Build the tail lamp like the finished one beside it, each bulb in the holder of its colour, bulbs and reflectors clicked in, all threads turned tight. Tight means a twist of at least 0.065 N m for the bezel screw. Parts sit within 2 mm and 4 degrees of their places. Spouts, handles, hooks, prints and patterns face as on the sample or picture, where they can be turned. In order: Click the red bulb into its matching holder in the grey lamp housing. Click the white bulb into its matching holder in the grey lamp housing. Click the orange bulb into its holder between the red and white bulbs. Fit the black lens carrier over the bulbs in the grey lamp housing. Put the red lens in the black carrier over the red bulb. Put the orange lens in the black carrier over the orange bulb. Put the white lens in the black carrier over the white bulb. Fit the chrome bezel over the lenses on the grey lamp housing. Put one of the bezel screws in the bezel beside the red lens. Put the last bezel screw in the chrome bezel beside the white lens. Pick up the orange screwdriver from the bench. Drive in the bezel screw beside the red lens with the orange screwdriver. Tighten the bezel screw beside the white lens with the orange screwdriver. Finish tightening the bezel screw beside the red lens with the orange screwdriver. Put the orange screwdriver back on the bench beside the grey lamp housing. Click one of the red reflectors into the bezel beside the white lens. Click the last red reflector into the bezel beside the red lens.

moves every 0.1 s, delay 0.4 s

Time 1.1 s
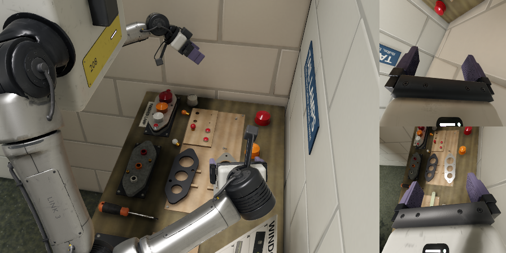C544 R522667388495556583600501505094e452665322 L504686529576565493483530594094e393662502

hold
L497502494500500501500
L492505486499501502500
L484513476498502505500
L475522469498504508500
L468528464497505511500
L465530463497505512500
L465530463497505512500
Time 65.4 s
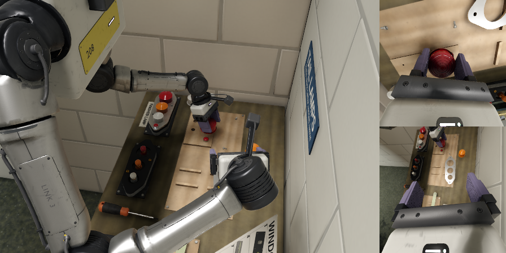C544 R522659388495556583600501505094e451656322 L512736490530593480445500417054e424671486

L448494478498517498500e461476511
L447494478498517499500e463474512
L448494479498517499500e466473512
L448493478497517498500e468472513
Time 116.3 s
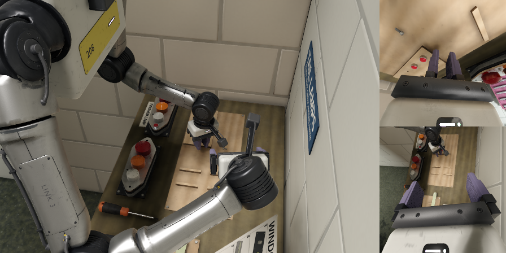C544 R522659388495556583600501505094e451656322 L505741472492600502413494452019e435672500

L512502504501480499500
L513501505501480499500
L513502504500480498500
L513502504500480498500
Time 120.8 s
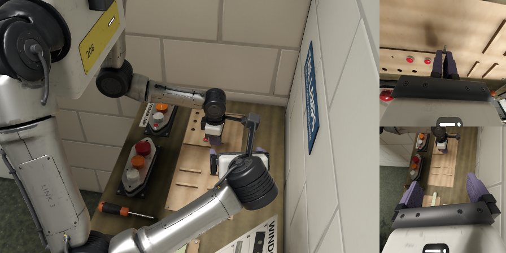C544 R522659388495556583600501505094e451656322 L517742476506600499473501404007e436674483

L484496494503519491500
L485496493503518491500
L485497494503518491500
L485497494503518491500
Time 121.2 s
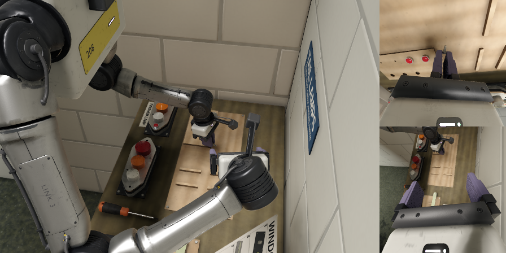C544 R522659388495556583600501505094e451656322 L511740473517598497449506414007e426672490

L485497494504517491500
L485496493505517491500
L485496494506517491500
L484496494506517491500
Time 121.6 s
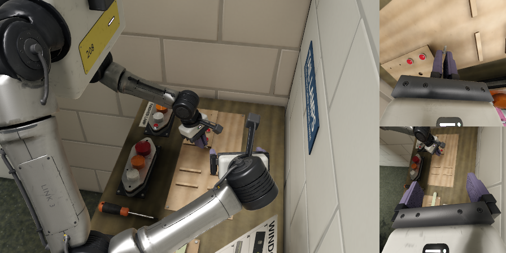C544 R522659388495556583600501505094e451656322 L505739470529596495430518431007e418668496

L484496494506517490500
L485496494506517490500
L485497494507516490500
L485496494508516490500
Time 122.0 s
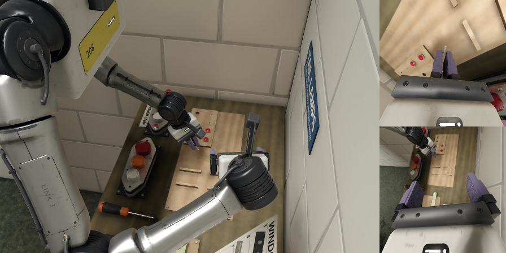C544 R522659388495556583600501505094e451656322 L498737468540591493417533455007e410664504

L484496493508516490500
L484496494509515490500
L485496494509515490500
L484496493510515490500
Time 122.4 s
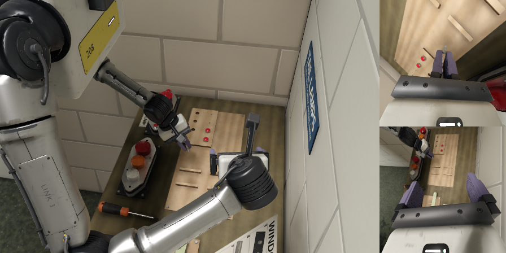C544 R522659388495556583600501505094e451656322 L492736466550586491415546476007e406661508

L485496494510515490500
L484496494510514490500
L484496494511514490500
L484496494511513490500
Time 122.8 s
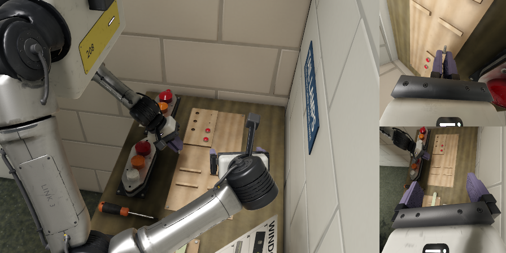C544 R522659388495556583600501505094e451656322 L486734463559580489420560501007e400657508

L485496494511513489500
L485496494512512489500
L485496494512512490500e480487474
L484496494512511490500e491493497
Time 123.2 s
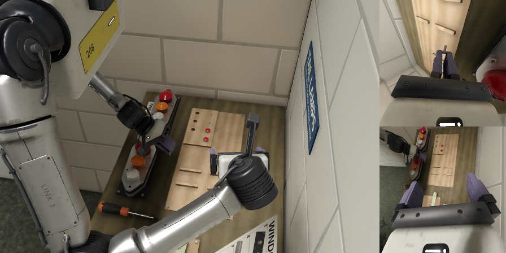C544 R522659388495556583600501505094e451656322 L478732460568572487434569530007e391652504

L485496495513511489500e501498520
L485494495513511488500
L485495493514511489500
L485495494514511489500
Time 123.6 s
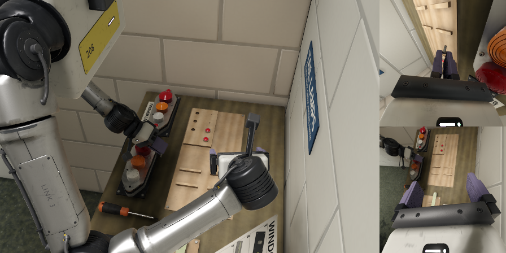C544 R522659388495556583600501505094e451656322 L473731457575564486448571549007e385648495

L485496494514510489500
L485495494514510489500
L484496493515509489500
L483495494515508489500
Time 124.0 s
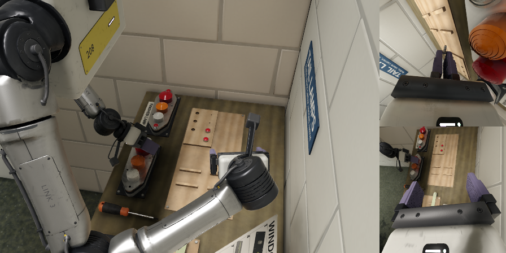C544 R522659388495556583600501505094e451657322 L467729455582555485468566568007e386648503

L484496494515508489500
L484496494516508489500
L484496494516507488500
L484495494515506488500
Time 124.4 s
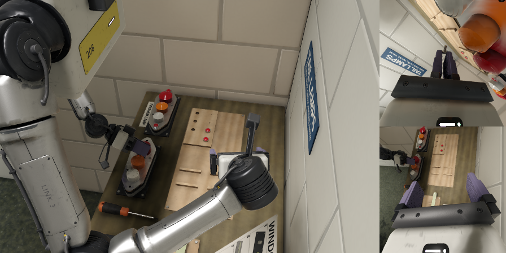C544 R522659388495556583600501505094e451657322 L460727452588545484488553584007e387648507

L484495494515505489500
L484495494516505489500e501502495
L483497494516505489500e504504496
L487511496513504491500e510511491
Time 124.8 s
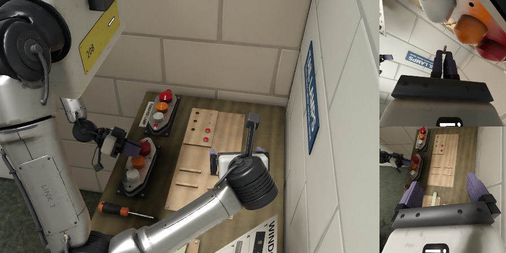C544 R522659388495556583600501505094e451657322 L453725450593533483507531595007e387648506

L492526496510502493500
L497531497
L499525498502501499500
L499515501
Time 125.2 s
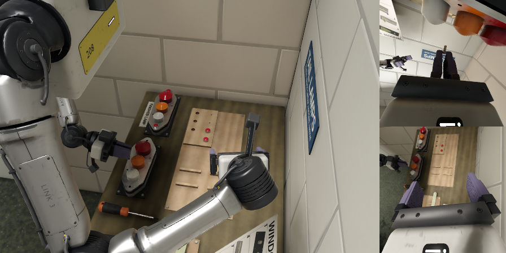C544 R522659388495556583600501505094e451656322 L447723447596524482516510598007e387649504

hold
L500501500
hold
hold
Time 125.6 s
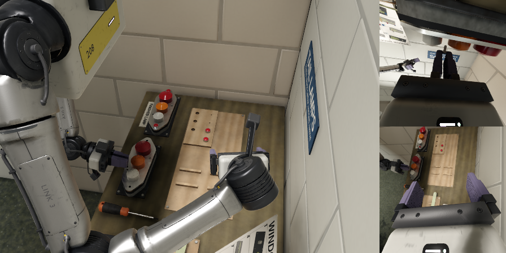C544 R522659388495556583600501505094e451656322 L444733446597519482518500598007e394656498

hold
L499501500
L499502500
L499503500501500500500
L499503500
L499503501
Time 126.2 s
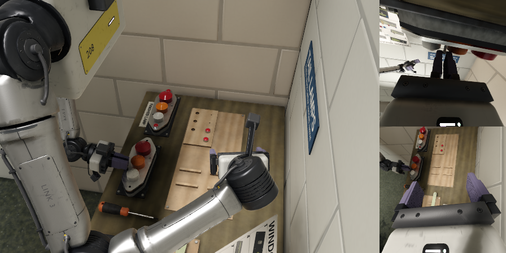C544 R522659388495556583600501505094e451656322 L444735446596519482518500598007e395656497

L500504500
L500504500
L500504500
L500504500
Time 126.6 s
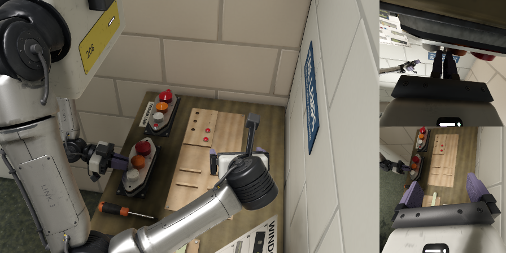C544 R522659388495556583600501505094e451656322 L444736446596519482518499598007e395657496

L500504500
hold
L500500500
hold
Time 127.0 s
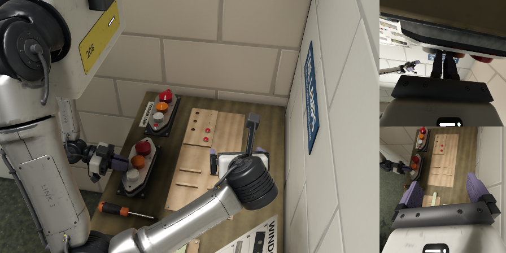C544 R522659388495556583600501505094e451656322 L444738447596519482518499598007e396658495

hold
L501500500
hold
hold
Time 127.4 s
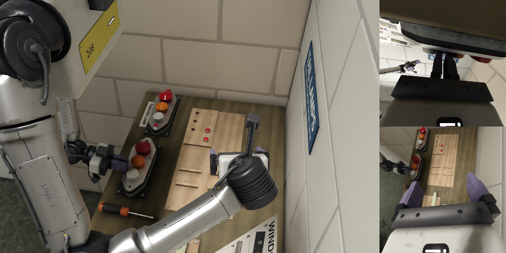C544 R522659388495556583600501505094e451656322 L444738447597519482518499598007e397658495

L500495500
L500491500
L500493500
L500497500
hold
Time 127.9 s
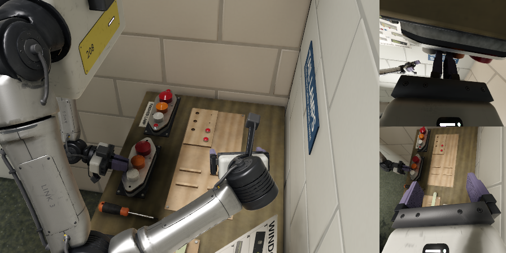C544 R522659388495556583600501505094e451656322 L444738447596519482518499598007e397658495

hold
hold
L500501500
L500502500499500501500
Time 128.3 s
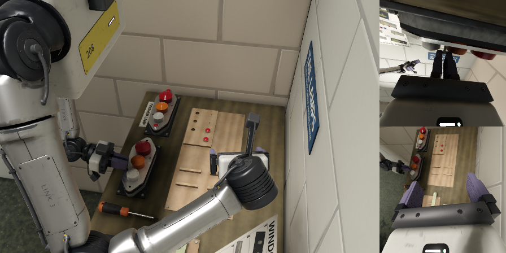C544 R522659388495556583600501505094e451656322 L444735447596519482518499598007e395656497

L500503500
L500504500
L500504500
L500504500
L500504500
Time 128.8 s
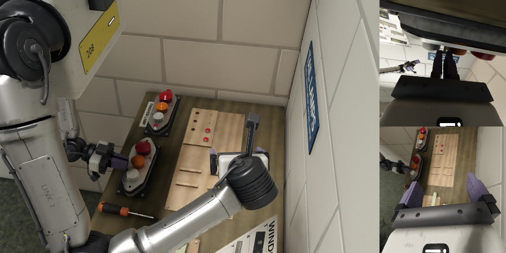C544 R522659388495556583600501505094e451656322 L444736447596520482518500598007e395657497

L500504500
L500504500
hold
hold
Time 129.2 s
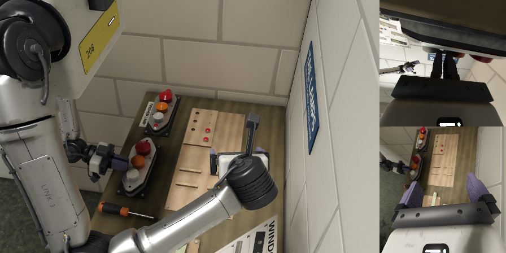C544 R522659388495556583600501505094e451656322 L444737447596520482518500598007e396657496

hold
R500500500500500500460 L500500501500500500511
R500500500500500500460
R500500500500500500460
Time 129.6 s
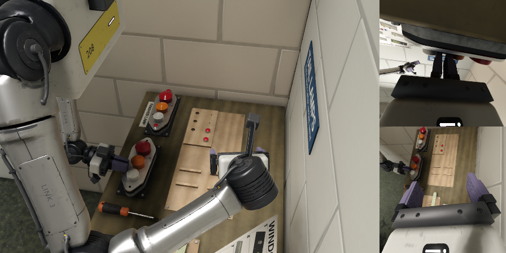C544 R522659388495556583600501505094e451656322 L444738446596520482519500598007e397658495

R500500500500500500460
R500500500500500500462
L500500499
hold
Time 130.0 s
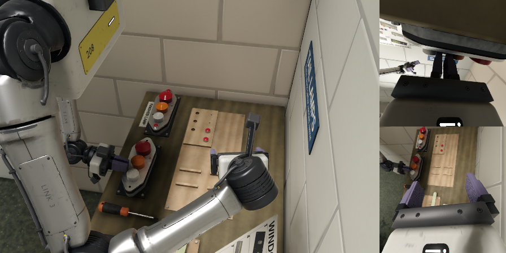C544 R522659388495556583600501505087e451656322 L444738447596520482519501598011e397658495

hold
hold
hold
hold
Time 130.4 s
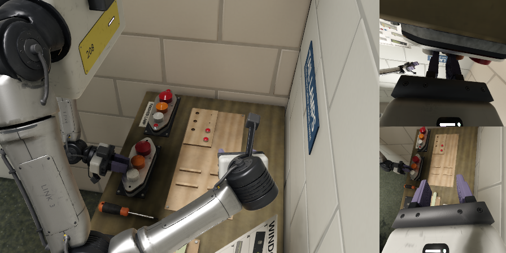C544 R522659388495556583600501505051e451656322 L444738447596520482519500598018e397658495

Le508504506
Le514507511
Le517508513
Le516508511
Le517508510
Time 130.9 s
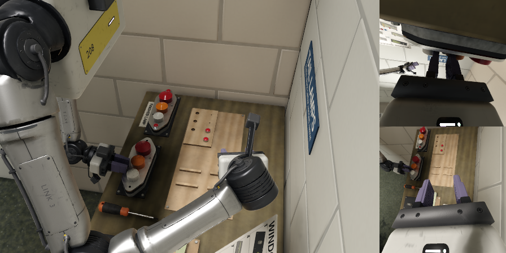C544 R522659388495556583600501505044e451656322 L444738446596520482518500598018e397658495

R498502501499501501500 L500496500e512505512
R494506502498502504500 L500485500e501497516
R487513504496504508500 L506478500501500502500e494491523
R481519506493506511500 L521475500501501506500
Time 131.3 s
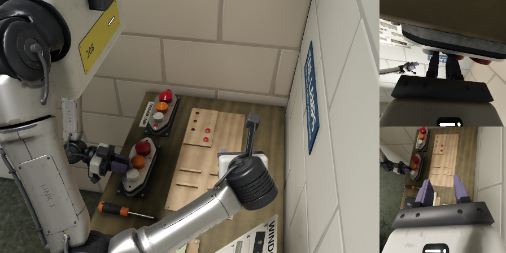C544 R522659388495556583600501505044e451656322 L444738446596520482518500598018e403661500

R477523507491508513500 L538478499501501509500
R476524508491509514500 L548482498502502511500
R475525507491510514500 L551487496502502512500
R475525507491510513500 L552489497502502512500
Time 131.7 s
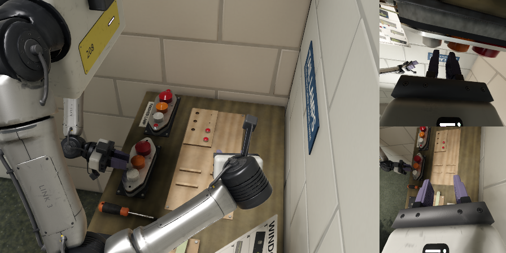C544 R519663389494559581600509501044e450657321 L445732446596522482519500598018e405661506

R474525508490510513500 L553489498502502512500
R474525508490510513500 L553488498502503513500
R475525508490511513500e482507508 L553488498502503513500e512507497
R475525507490511512500 L552488497502502512500e525512500
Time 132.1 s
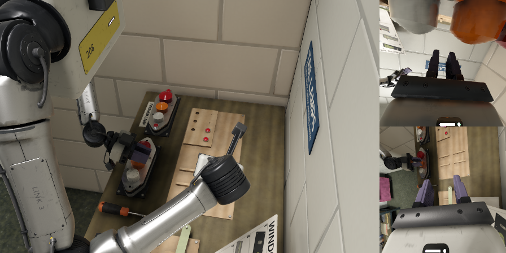C544 R508674392492569572594529484044e441659321 L468725446590540480521501598018e406658517

R475525508490512512500 L552488497502502512500e541516506
R475525507490512511500 L552488497502503513500e552516510
R475525507490512511500 L552488497502503514500
R474525508489512511500 L551488497502502514500
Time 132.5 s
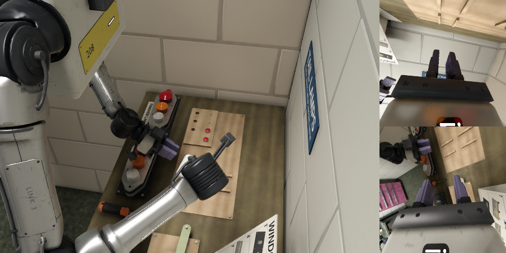C544 R497684395489577563584541465044e433661324 L489720445580556479524503597018e411661516

R475524508489513510500 L550489497502502513500
R474525508489513509500 L551489498502503513500
R475525507489513509500 L551489498502503513500e560503496
R475525507489514509500 L548488498502502513500
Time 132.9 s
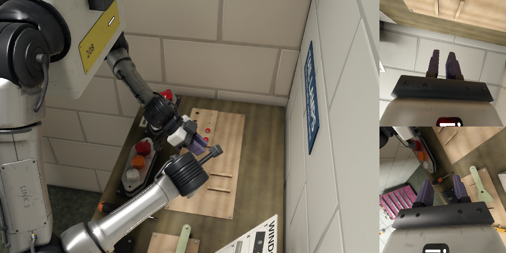C544 R488693398487582555571546447044e427663326 L508716444570568478526504596018e427665519

R475524507489514508500 L540490498502501511500
R474525507489514508500 L530492499501501508500
R474525507489514507500 L518496499500501505500
R474524507489514507500e477503521
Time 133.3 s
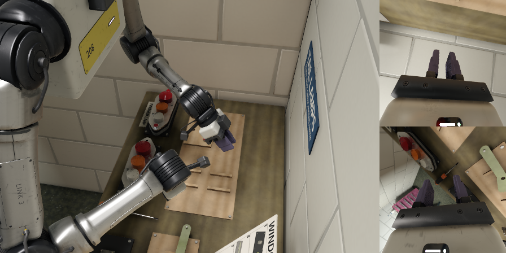C544 R478704401485588544553545428044e420665331 L529711443556580478529507596018e453668520

R475524507489514506500 L501500500
R475524508489515506500
R475524508489515505500e483501515
R475524507488515504500e491500507
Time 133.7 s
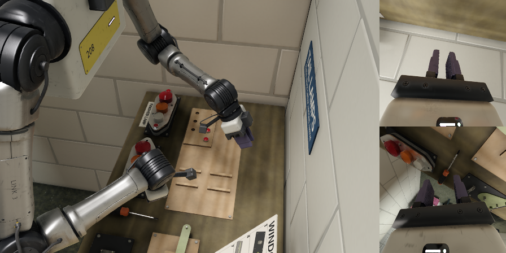C544 R467714404483593533533537413044e411667337 L540708443547585478530509595018e468667517

R475524507488515504500e504500495
R476524508488515504500e521500483
R476523507489515503500e534500477
R477522506489514502500e537500481
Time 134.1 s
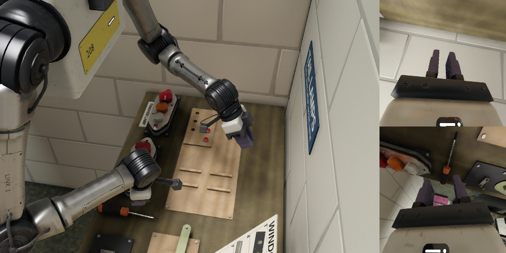C544 R457724407481596522511524404044e403668345 L540708443547586478529509595018e468667517

R480521504491512502500e531501489
R487519503495508502500e521502497
R494514501498504501500e511501500
R498507500e505500501
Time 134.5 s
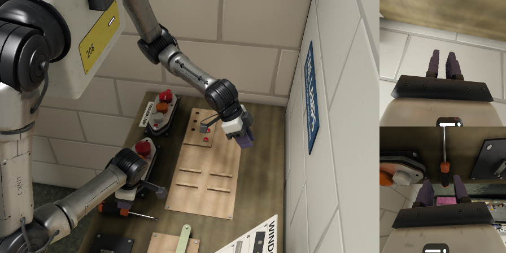C544 R446734410481598510489508401044e410668341 L540708443547585478529509595018e468667517

hold
hold
hold
hold
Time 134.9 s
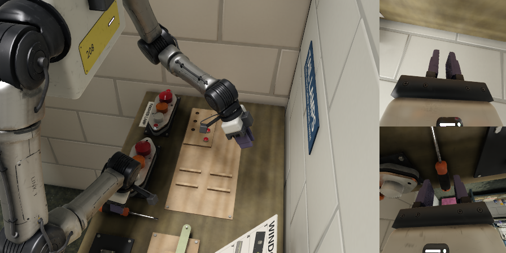C544 R442741411480598504479500402044e419668338 L540708443547585478529509595018e468667517

R500508500
R500516500499501500500
R500521500
R500521500500500500500
R500517500
R500512500
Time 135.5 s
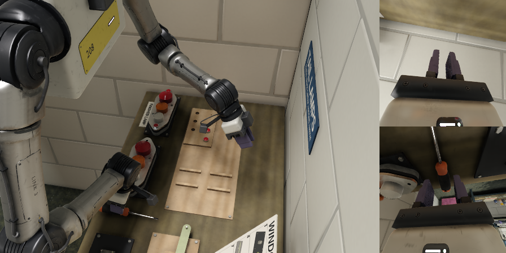C544 R442743411480598505479500402044e419669340 L540708443547585478529509595018e468667517

hold
R500502500
hold
hold
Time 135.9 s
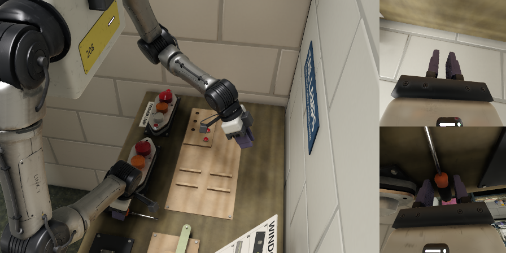C544 R442750411480598504479500402044e420670342 L540708443547585478529509595018e468667517

R500500500500500500460
R500500499500500500460
R500500499500500500460
R500500500500500500462
hold
